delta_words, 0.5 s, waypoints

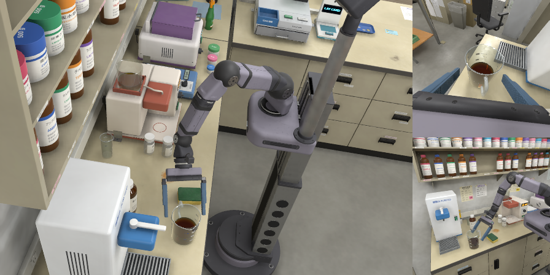R 92 1311 913, 12 64 -76, -99 0 -15, 128. Camera 2204, 9 70 71, 99 -13 0

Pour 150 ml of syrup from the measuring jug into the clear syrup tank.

R right 4 down 22 near 45 tipaway 0
